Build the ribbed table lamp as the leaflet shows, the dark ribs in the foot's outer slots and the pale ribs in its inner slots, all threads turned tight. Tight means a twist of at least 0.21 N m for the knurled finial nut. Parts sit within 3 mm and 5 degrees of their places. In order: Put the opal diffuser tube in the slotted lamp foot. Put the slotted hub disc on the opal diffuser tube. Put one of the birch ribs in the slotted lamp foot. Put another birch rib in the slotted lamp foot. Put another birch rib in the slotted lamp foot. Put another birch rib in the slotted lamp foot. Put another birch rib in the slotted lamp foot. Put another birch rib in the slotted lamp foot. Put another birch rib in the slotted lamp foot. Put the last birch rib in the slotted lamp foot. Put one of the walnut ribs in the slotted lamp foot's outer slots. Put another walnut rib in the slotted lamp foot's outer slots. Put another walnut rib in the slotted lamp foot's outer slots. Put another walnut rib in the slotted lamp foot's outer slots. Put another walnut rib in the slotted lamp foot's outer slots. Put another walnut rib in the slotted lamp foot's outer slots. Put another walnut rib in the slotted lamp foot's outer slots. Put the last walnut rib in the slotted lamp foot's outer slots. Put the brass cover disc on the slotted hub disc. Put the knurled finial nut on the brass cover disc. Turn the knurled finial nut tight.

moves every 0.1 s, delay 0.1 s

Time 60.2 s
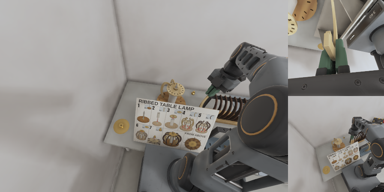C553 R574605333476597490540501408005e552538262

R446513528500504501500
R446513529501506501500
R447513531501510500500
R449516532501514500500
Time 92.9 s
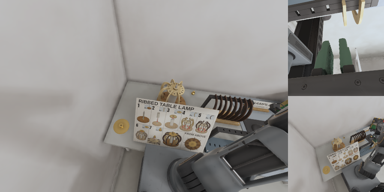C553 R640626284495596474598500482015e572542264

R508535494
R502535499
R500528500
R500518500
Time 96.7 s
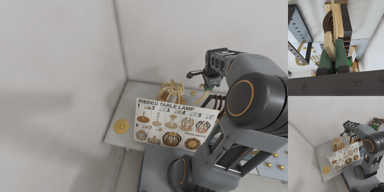C553 R588618355527596499502500600005e554543281

R478534544501493500500
R483537534501495500500
R489534522501497500500
R494526511
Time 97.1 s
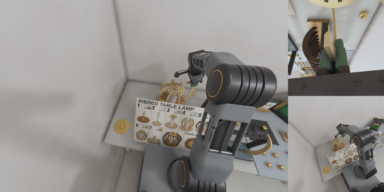C553 R580630371527596502494500600005e554549293

R498517504
hold
R500502500
hold
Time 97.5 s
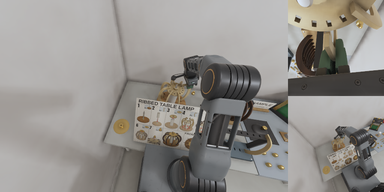C553 R578638374527596503493499600005e554552297

hold
R500504500
R500508500
R500510500
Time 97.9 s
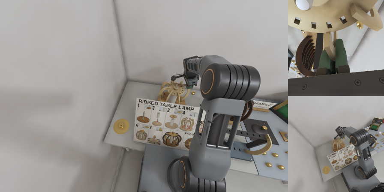C553 R578640374527596503493499600005e554553298

R499510500
R499510500
R500509500
R500506500
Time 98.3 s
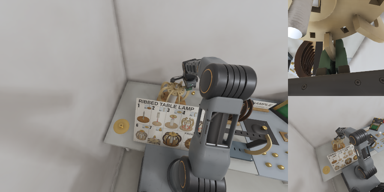C553 R578644374527596503493499600005e554554300

hold
hold
R500501500500500501510
hold
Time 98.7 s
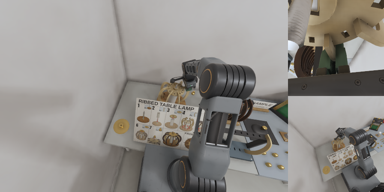C553 R578644374527596503493499600005e554554300

hold
R500501500500500500500
hold
hold
R500492500
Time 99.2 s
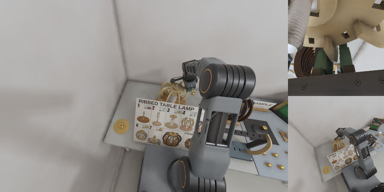C553 R578644374527596503493499600015e554554300

R500484500
R500475500
R501469499
R505466494500502500500
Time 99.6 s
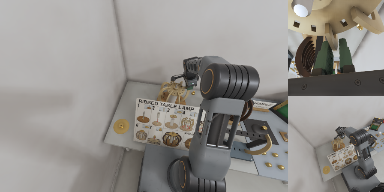C553 R578636374527596503493499600015e554551296

R510467487500506500500
R521472473500514500500
R531479460500522500500
R537486452500527500500
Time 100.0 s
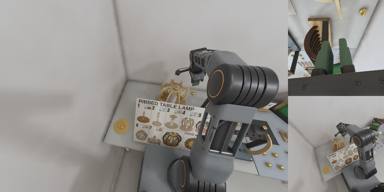C553 R583624367527596500503499600015e555547289

R539492449499529500500
R540496448499530500500
R540498448499531500500
R540500448500531500500
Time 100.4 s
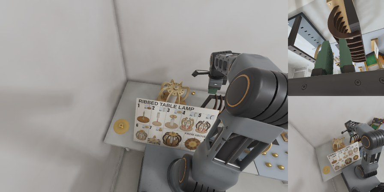C553 R602620343523597488550499587015e559542275

R540501448500531500500
R540500448499531500500
R540501448499531500500
R540501448499530499500
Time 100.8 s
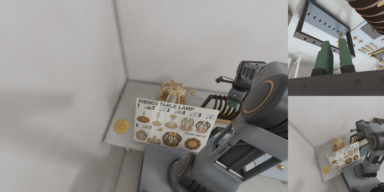C553 R619620320514597479584499555015e563541269

R540502448499530499500
R540503449499530500500
R540506450499529500500
R538511452500526500500
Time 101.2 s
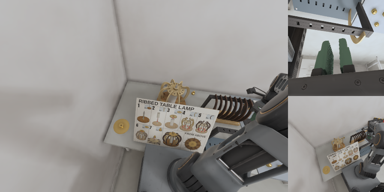C553 R637620298503597475599500513015e571542266

R534518456500523499500
R525526468499516499500
R515532481499509500500
R507536492
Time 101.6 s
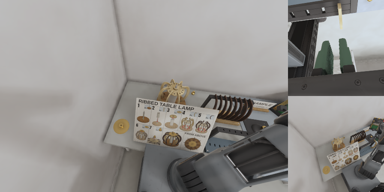C553 R648628282496597475599500485015e579545265

R503535498
R500527500500500499500
R500518500
R500509500
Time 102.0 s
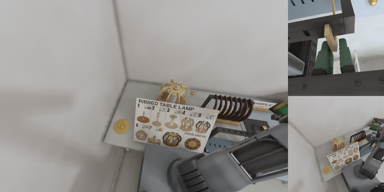C553 R650643280496597475598500481015e586549267

hold
R500500500
hold
R500500500500500500486
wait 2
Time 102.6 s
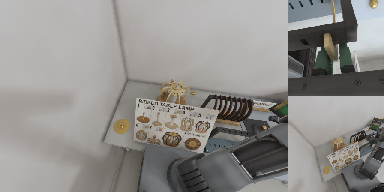C553 R651644280496597475598499481014e587550267

hold
hold
hold
R500498500
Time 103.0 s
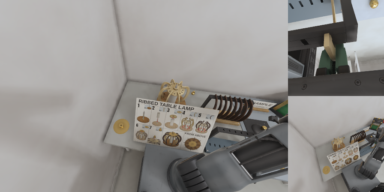C553 R651644280496597475598499481005e587550267

R500490500
R499479500
R495467500500496500500
R488457500500490500500
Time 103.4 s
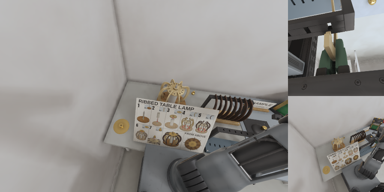C553 R650635280497597475599499484005e582547265

R477452500500481500500
R468449501500473500500
R463450503499469501500
R461452507499468501500
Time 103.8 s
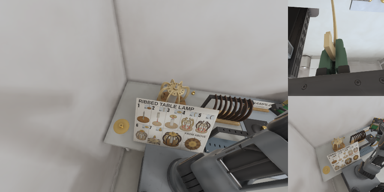C553 R637613281507597475598499521005e562539258

R460456515500469501500
R459462524500472500500
R461475537500477500500
R464489547500483501500
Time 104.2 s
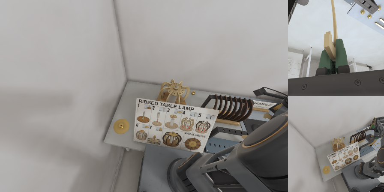C553 R619597291517596479581498559005e545537250

R466502552500487501500
R466512553500490501500
R466519553501492501500
R466523552501494501500
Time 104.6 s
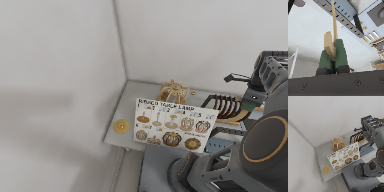C553 R606600311520596481571499570005e547537251

R466526550501496501500
R465527550501497501500
R465528549501498500500
R464530547500498500500
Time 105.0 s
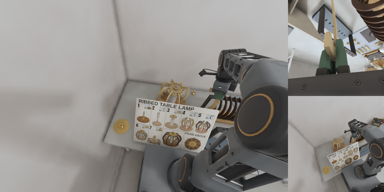C553 R591610332520596483567499575005e552538263

R466534545
R469538542
R473540536
R479540529
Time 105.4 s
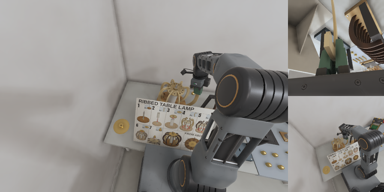C553 R576627352521596482565500576005e553545285

R488533517
R495524507
R499513502
hold
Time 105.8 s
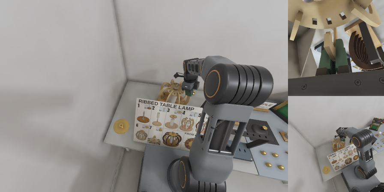C553 R572637357520596483566500576005e553548292

hold
hold
R500504500
R500508500
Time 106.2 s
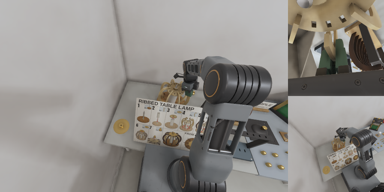C553 R572639357520597483566499575005e553549292

R500510500
R500510499
R500510499
R500509500
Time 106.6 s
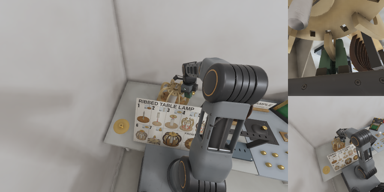C553 R572642357520596483566499575005e553550294

hold
R500501500
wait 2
R500501500500499500510
hold
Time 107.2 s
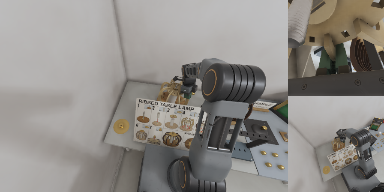C553 R572644357520597483565499576005e553550295

R500501500500500500500
hold
hold
hold
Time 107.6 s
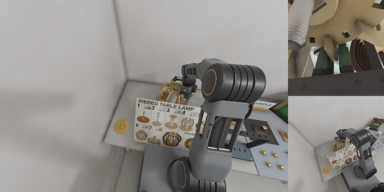C553 R572644357520596483565499576015e553550295

hold
hold
R500493500
R500485500
R500475500
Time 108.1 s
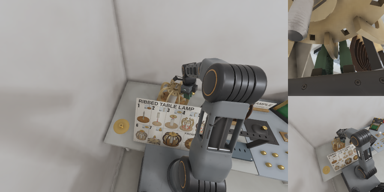C553 R572641357520597483565499576015e553549293

R501468500500501500500
R505465498500506500500
R512466494500512500500
R527472488500522500500
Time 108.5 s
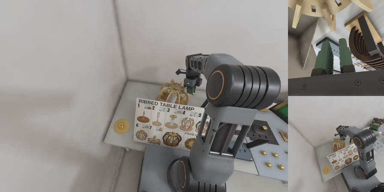C553 R575627356519597482572499569015e553546287

R541479482500530500500
R551489478500536501500
R554498477500538500500
R552509478499537500500
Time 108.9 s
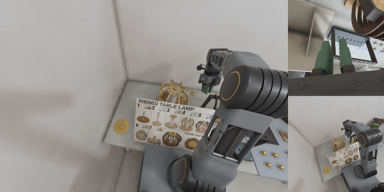C553 R596621347506597476597500525015e561546285

R548520479499535500500
R535529486500527499500
R520534492500518499500
R508535497500508500500
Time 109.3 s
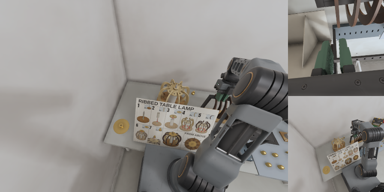C553 R611630341496597475599500485015e569549287

R502532499
R500525500
R499516500
R500508501
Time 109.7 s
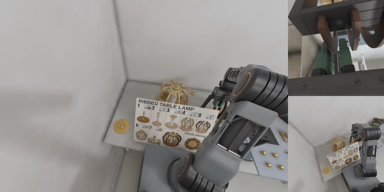C553 R612643340495597475598500481015e574553291

hold
R500500500
hold
R500500500500500500486
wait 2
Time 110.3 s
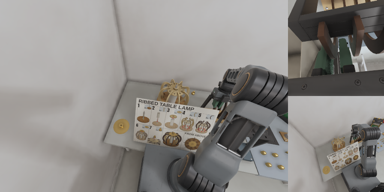C553 R612644340495597475598500481015e574554292

hold
hold
hold
R500498500
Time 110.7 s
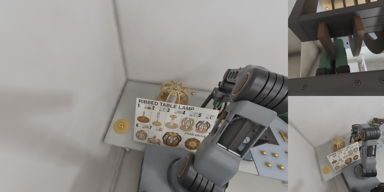C553 R612644340495597475598500481005e574554292

R500490500
R499479500500501500500
R495469502500504500500
R489462505500509500500
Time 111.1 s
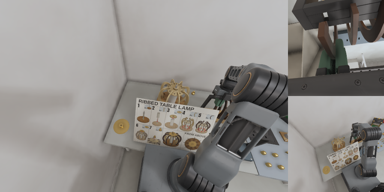C553 R611636340494597475598500479005e572551289

R477459510500520500500
R467458516500530500500
R459458521500535500500
R456460524500538501500
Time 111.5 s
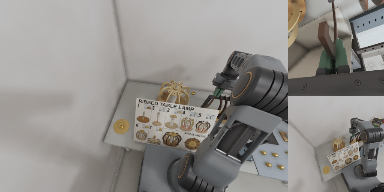C553 R598618347486597480582500442005e566547285

R455464528500538501500
R456467532500537501500
R455468534500537501500
R455469533500537501500
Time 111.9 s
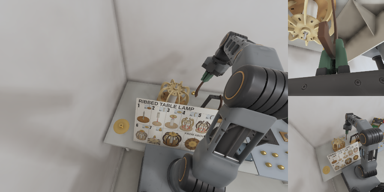C553 R578602360476597491538501408005e560546286

R454473534501537500500
R453478537501537500500
R453487540501536501500
R454497542501535501500
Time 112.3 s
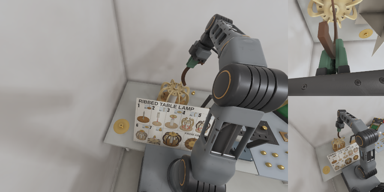C553 R560593373474597504490501400005e556547288

R459510541501534500500
R465522538500534500500
R476537530500533501500
R487550522501532500500
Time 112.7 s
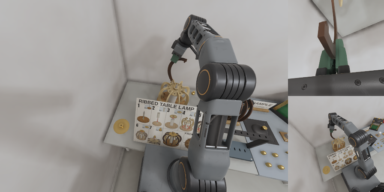C553 R543601391479596517438500422005e550553298

R496559514501529500500
R501562509501525500500
R503559505501519500500
R503550502501512499500
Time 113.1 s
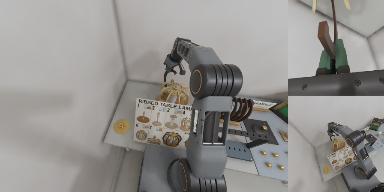C553 R542626396486596524413500450005e548556302

R502538500500506499500
R501525500500502500500
R501512500
hold
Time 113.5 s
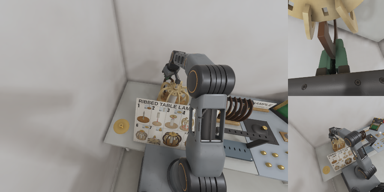C553 R542638396488596525411501455005e548558305

hold
hold
R500504500
R499508500
R499510500
